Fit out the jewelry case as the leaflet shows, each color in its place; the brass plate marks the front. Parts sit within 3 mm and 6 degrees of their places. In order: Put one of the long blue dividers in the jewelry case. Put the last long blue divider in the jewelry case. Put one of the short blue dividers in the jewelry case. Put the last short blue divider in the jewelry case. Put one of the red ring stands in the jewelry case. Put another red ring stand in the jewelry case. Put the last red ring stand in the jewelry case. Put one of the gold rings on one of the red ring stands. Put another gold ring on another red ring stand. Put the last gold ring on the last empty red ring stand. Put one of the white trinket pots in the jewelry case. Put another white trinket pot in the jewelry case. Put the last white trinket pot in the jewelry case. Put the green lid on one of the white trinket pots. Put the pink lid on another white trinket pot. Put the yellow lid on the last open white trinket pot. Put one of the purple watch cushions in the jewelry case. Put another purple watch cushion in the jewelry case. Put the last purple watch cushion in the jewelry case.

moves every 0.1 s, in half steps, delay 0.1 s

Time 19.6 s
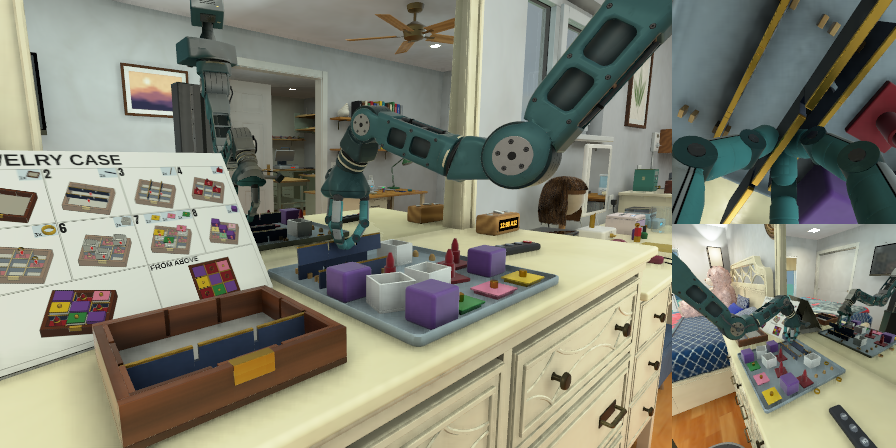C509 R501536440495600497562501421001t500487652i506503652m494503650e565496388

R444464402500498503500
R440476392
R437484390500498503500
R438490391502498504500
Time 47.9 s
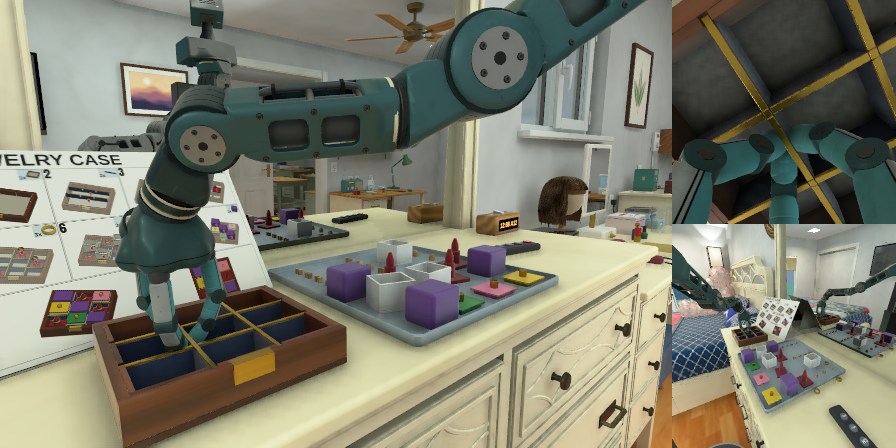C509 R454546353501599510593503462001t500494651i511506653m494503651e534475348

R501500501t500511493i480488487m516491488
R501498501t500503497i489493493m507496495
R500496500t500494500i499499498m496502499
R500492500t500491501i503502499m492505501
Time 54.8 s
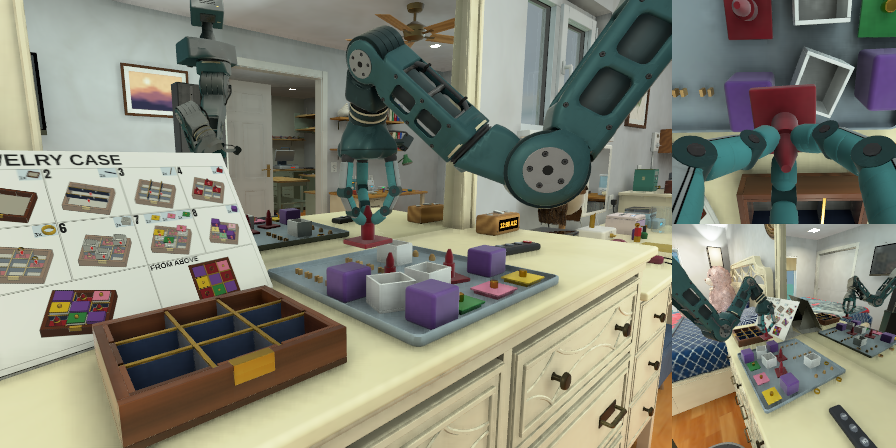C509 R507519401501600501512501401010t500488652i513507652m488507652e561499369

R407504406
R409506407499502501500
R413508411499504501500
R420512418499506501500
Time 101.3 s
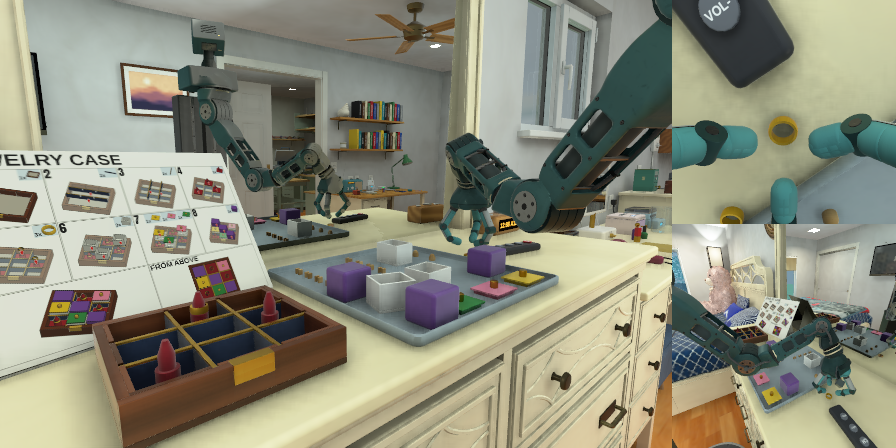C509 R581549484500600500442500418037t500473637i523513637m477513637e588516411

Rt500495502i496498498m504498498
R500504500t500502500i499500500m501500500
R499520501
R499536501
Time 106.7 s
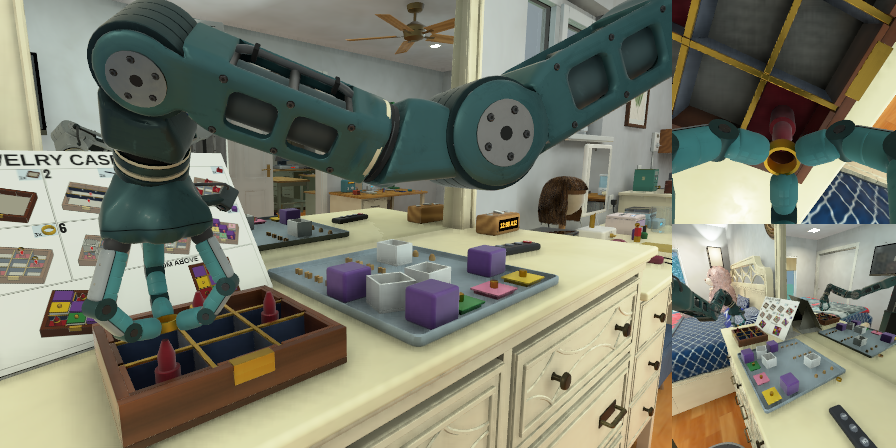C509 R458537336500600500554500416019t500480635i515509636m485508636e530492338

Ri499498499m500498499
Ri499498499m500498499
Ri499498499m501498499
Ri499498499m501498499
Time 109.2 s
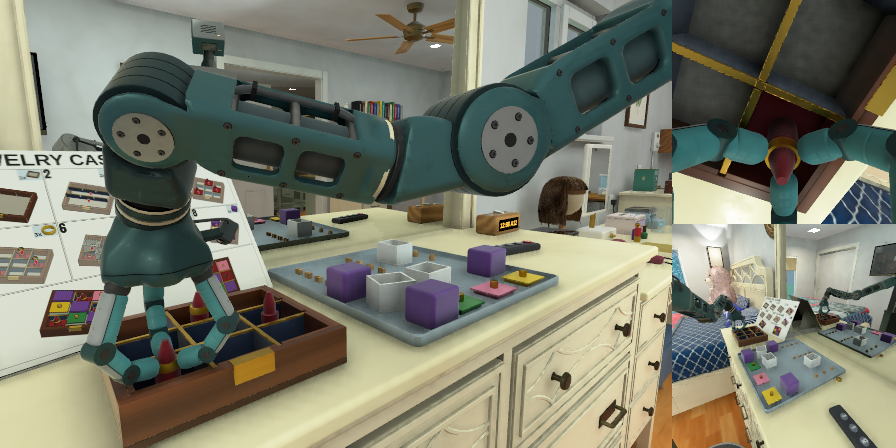C509 R457545336500600500554500416023t500479635i517510636m484509636e531493338

R501458501t500493500i507504500m493504500
R503450506t500489503i511506502m489507502
R516452524501502501500t500487509i514508510m485508510
R531462546t500483516i513507514m487507514
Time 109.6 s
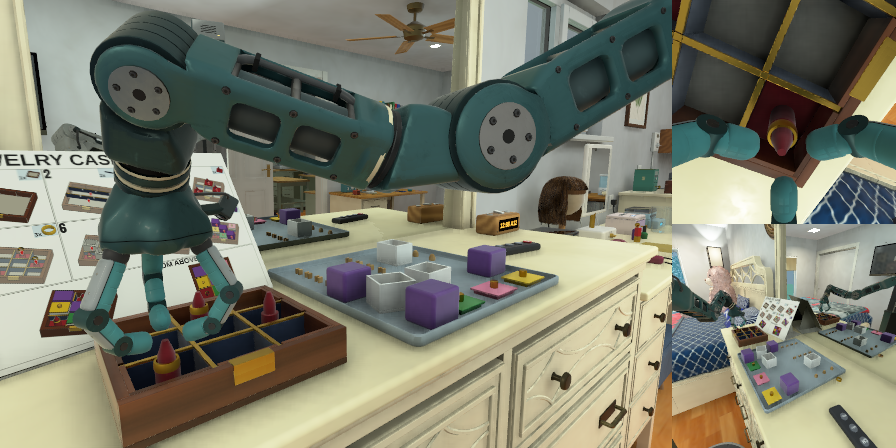C509 R458537336499600500554500416038t500472636i523513637m477513637e530493338

R550472575504504501500t500484513i512507511m489507511
R563476596504506504500i510506507m490506507
R570484606503508503500
R573488609503510503500
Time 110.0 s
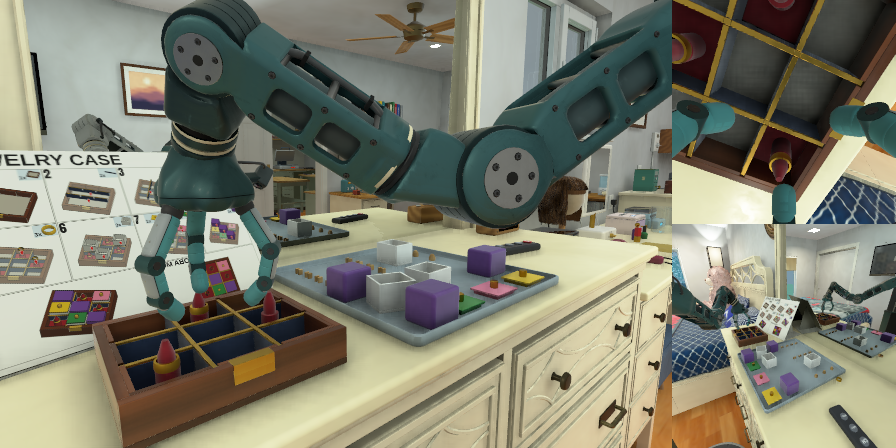C509 R467530350497600502552503415076t500452653i539523651m461523651e536503345

R573490612504512501500
R573492612504512501500
R573494612503514500500
R573496612501516501500
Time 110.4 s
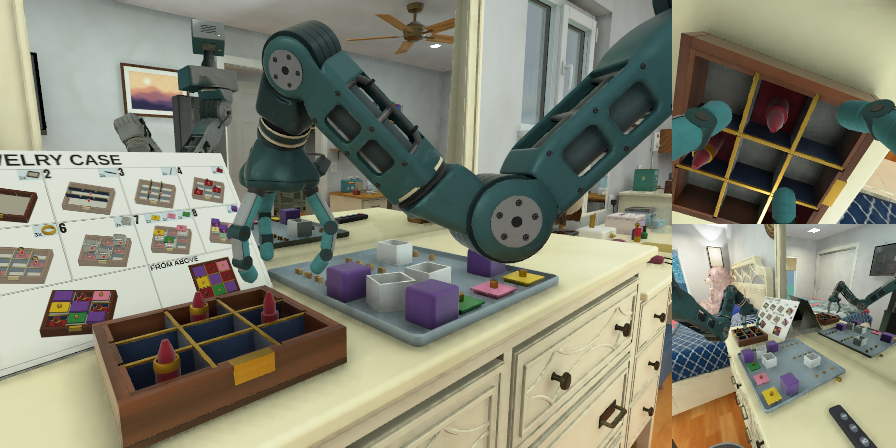C509 R484528376494600504544507410082t500451653i543525653m457525653e546515359

R573498612501516501500
R572498610501516501500
R572498610501518501500
R572498610501520501500
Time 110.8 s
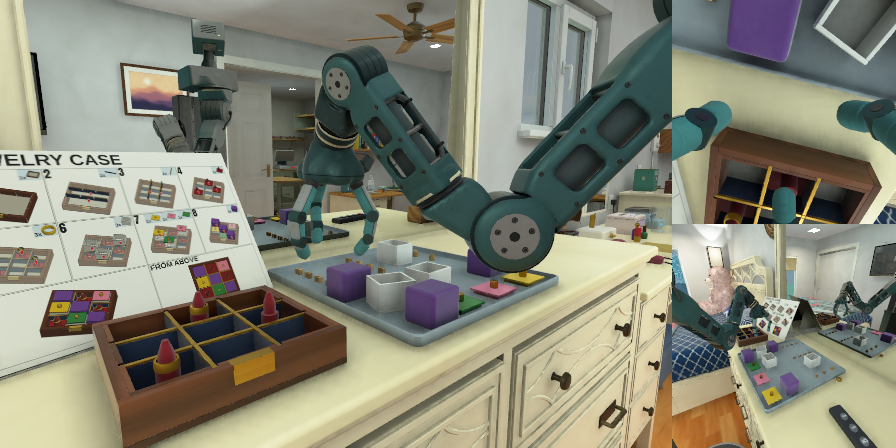C509 R499527399493600506533508406082t500451653i543525653m457525653e553520370

R572500610500520500500
R570500609500520500500
R572500610501520499500
R572498610501518499500
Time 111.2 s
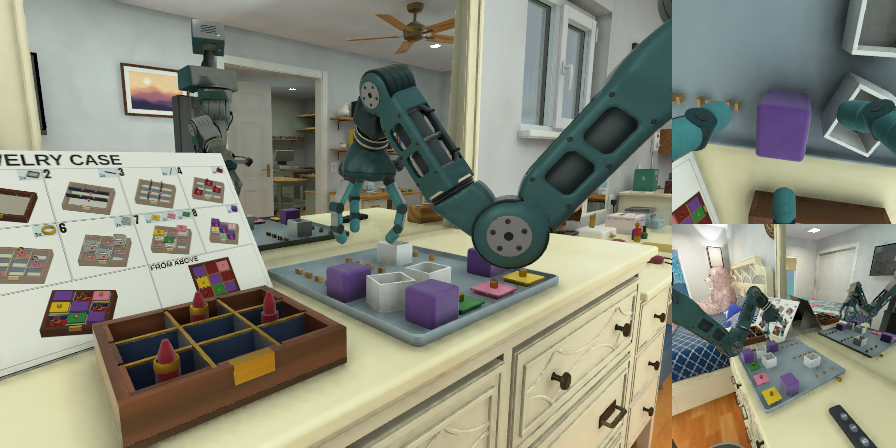C509 R512527419493600506521507402082t500451653i543525653m457525653e558521379

R572500610500518500500
R570500609499518499500
R572502610499518499500
R573502609500516497500
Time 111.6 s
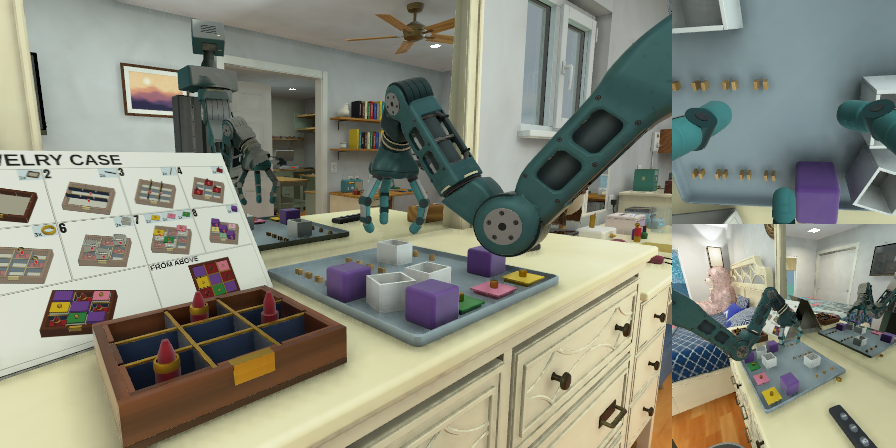C509 R529527445495600506506506400082t500451653i543525653m457525653e566519395

R572502610500514497500
R570502609500514497500
R570502609500512497500
R572502610498512496500
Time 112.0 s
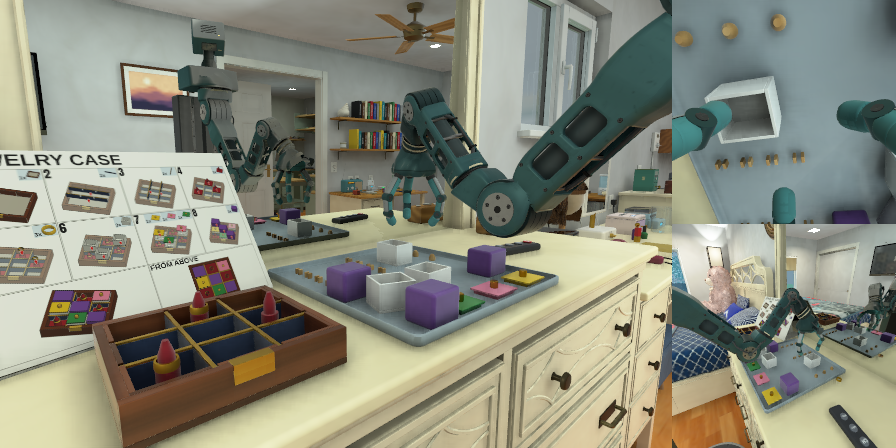C509 R542528465497600505497505400082t500451653i543525653m457525653e571515404

R572504610498510496500
R570506609500508494500
R563508599500506494500
R556508586500504494500
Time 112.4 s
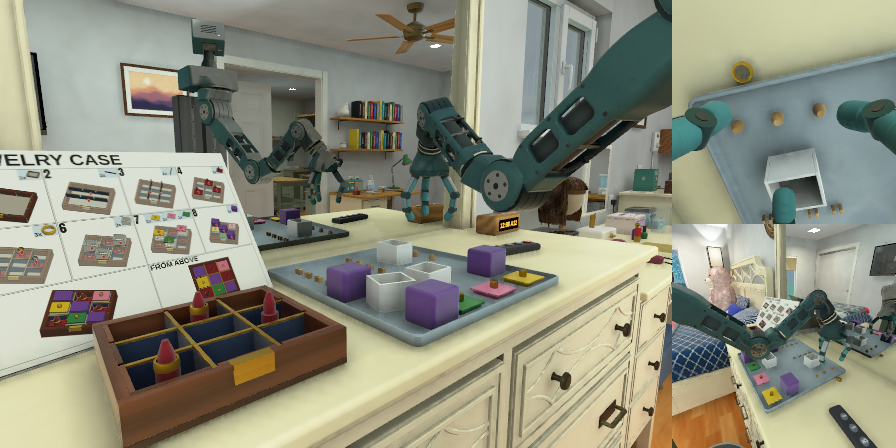C509 R557529488500600503490503401082t500451653i543525653m457525653e577506417

R542510566500502497500
R529512547500502497500
R515516528
R505516513
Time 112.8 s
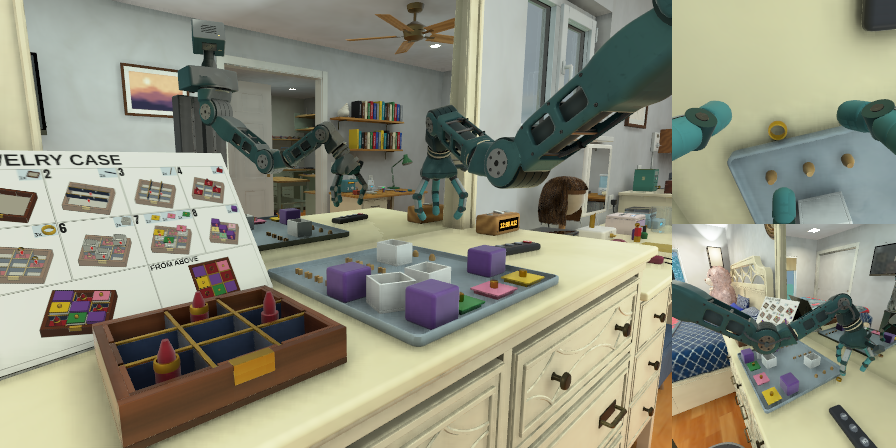C509 R567531503503600501488501401082t500451653i543525653m457525653e581497426

R500512503
hold
hold
hold
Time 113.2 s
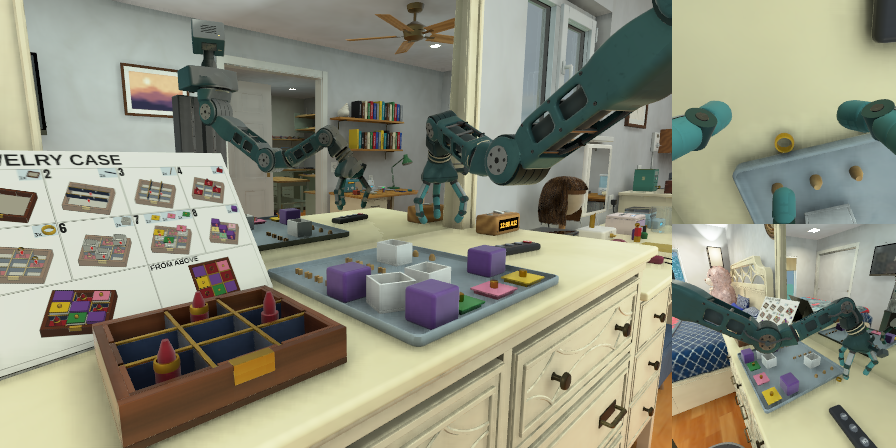C509 R568533504504600501487502401082t500451653i543525653m457525653e582497426

R499504499e499510499
R499516499e499522501
R499534499e500536500
R499544501e500542500
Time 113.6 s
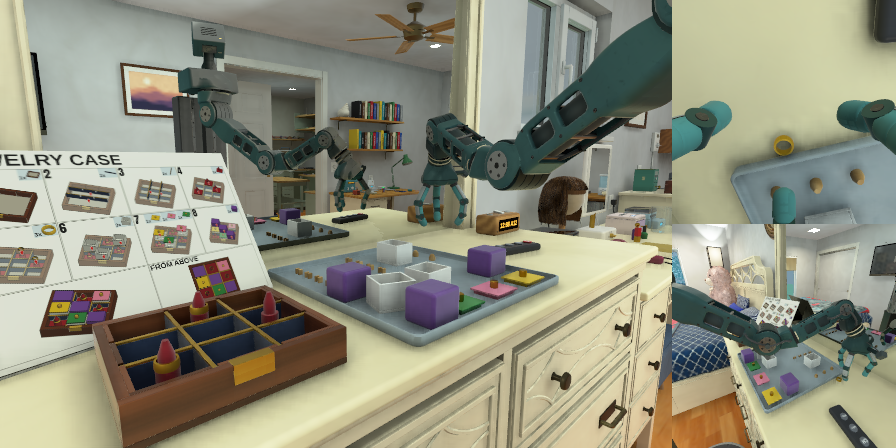C509 R568536504504600501487502401082t500451653i543525653m457525653e582499426

R500546500e500546500
R500538500e499542501
R500524500e500528500
hold
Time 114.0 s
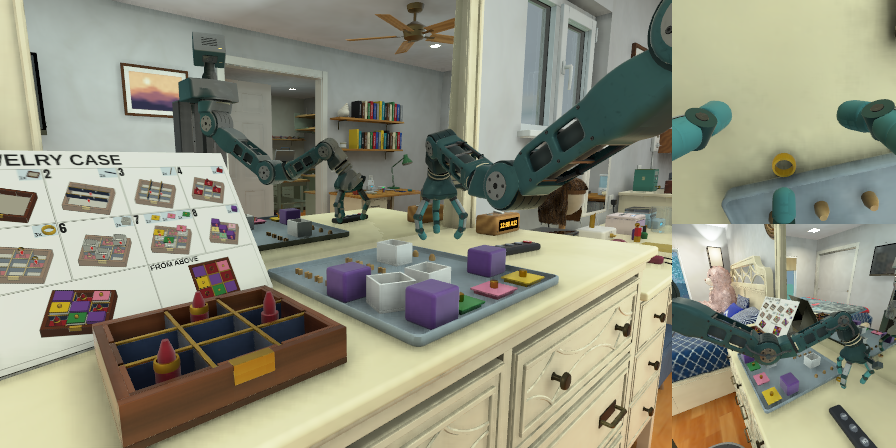C509 R568545504504600501487502401082t500451653i543525653m457525653e582509426

hold
hold
hold
hold
R501516499
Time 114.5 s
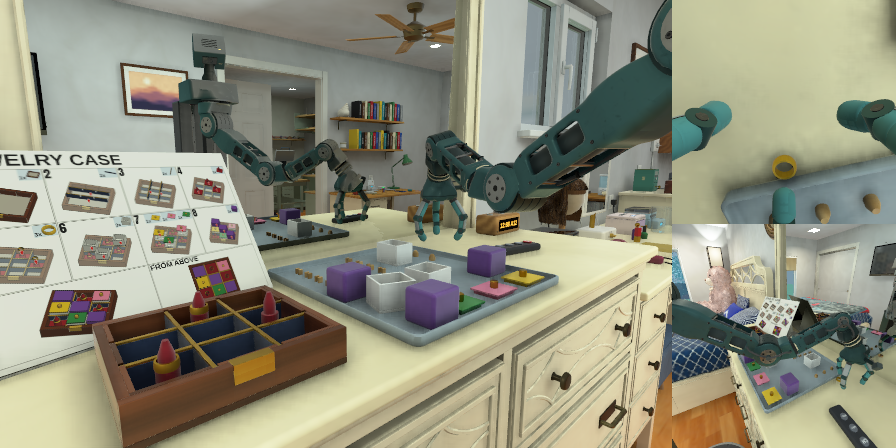C509 R568545504504600502487502401082t500451653i543525653m457525653e582509426

R503530500
R503534500
R500528500
R500520497
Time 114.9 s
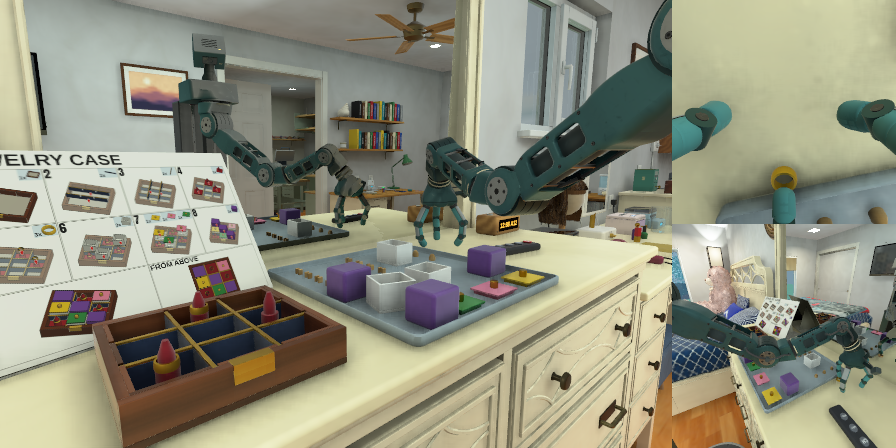C509 R568549504504600501487502401082t500451653i543525653m457525653e582511425

R500512500
R504504501
R511502500
R521502501
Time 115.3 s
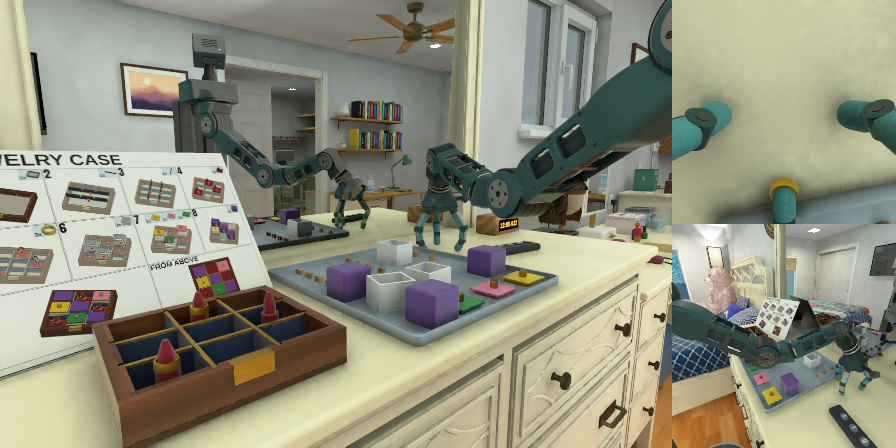C509 R568552504504600501487502401082t500451653i543525653m457525652e582512425

R528500502
R531498505
R531500505
R524500504
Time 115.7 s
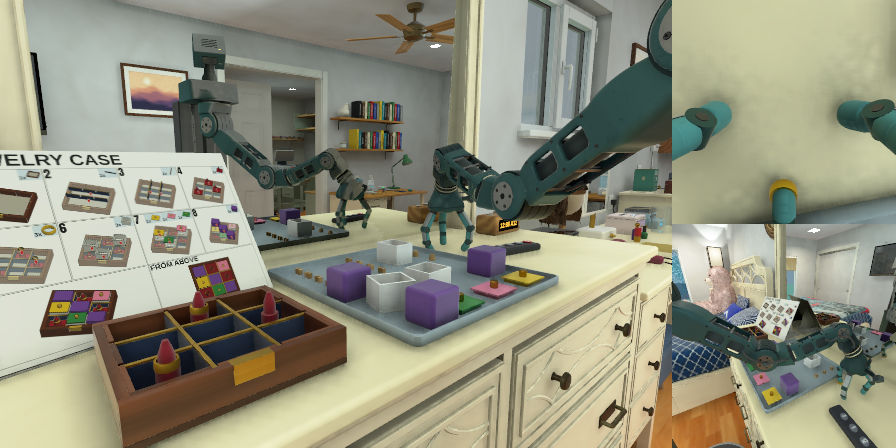C509 R574552505504600501487502401082t500451653i543525653m457525653e585513425

R518500501
hold
hold
hold
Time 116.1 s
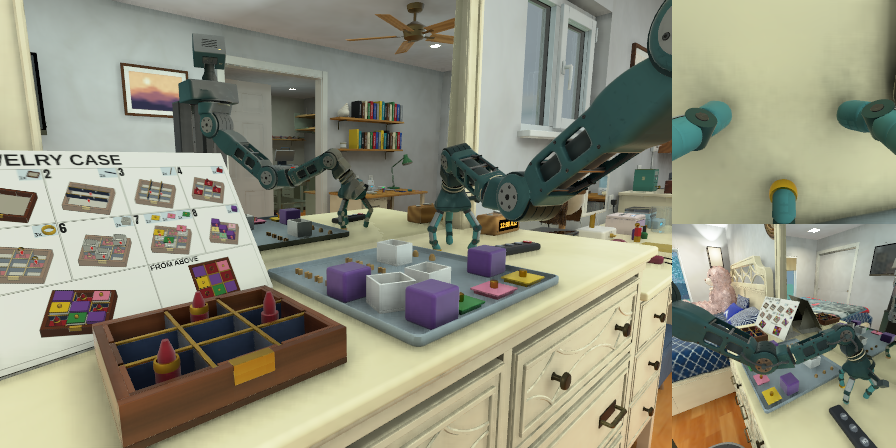C509 R577552505504600501487502401082t500451653i543525653m457525653e587513425

R500490500
R500480500
R497474500501504499500
R494476497500510500500t500503500i498499500m502499500
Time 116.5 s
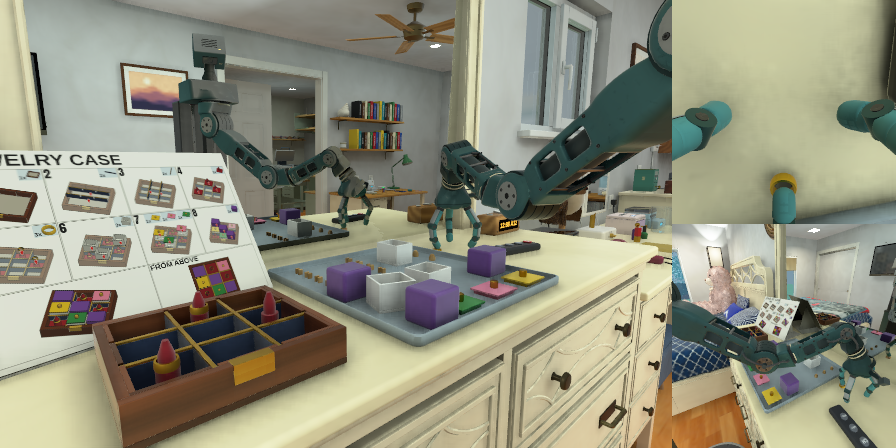C509 R578550505504600502487502401082t500451653i543525653m457525653e587513425

R486482495501522501500t500508495i493496496m507496496
R477488492500536503500t500512490i490494491m510494491
R471496489500548503500t500511487i490494488m510494488
R467498488500554503500t500512489i490494488m511494488
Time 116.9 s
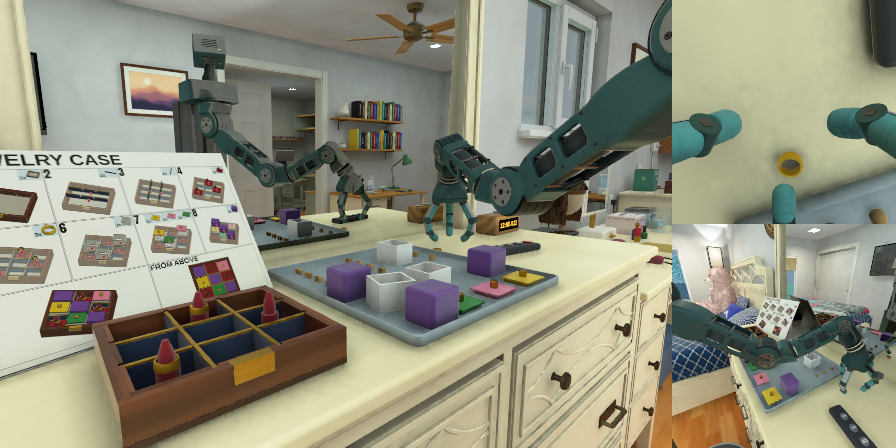C509 R574546504503600501468502405061t500462645i534520646m466520646e584511426

R469500487500554503500t500509493i490494492m510494492
R470502488499550504500t500506497i492495496m508495496
R477504489497540503500i498499499m502499499
R481506493499530501500t500502500i497498500m503498500
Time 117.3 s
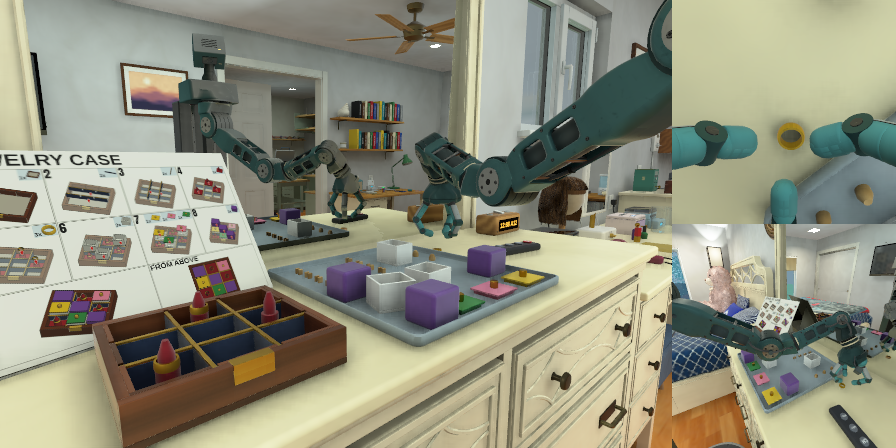C509 R568547501500600500436501424037t500473637i523513637m477513637e578506427

R490510496500520500500t500495503i498499499m502499499
R494512497500510500500t500498501i494497498m506497498
R499508499t500503498i499499499m501499499
Rt500507497i497499499m503499499
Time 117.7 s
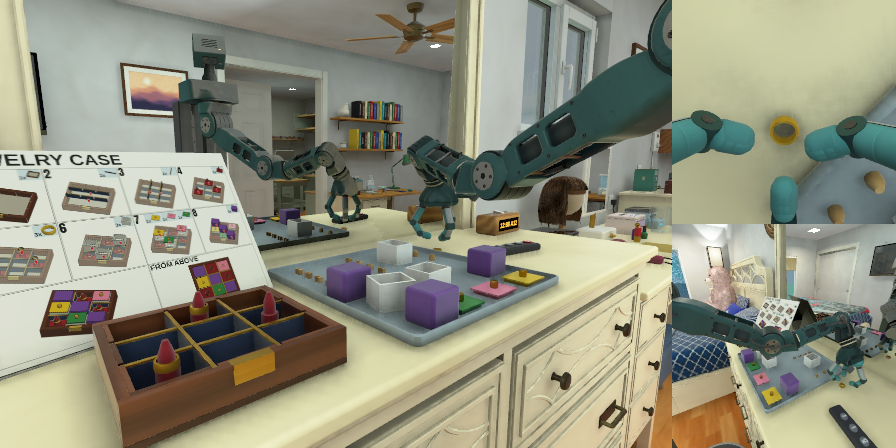C509 R566549500500600500427500432033t500470638i520511635m480511635e576504428

R500500500t500507498i498499499m502499499
Rt500501500i502501501m498501501
R500502500t500499501
R500518500
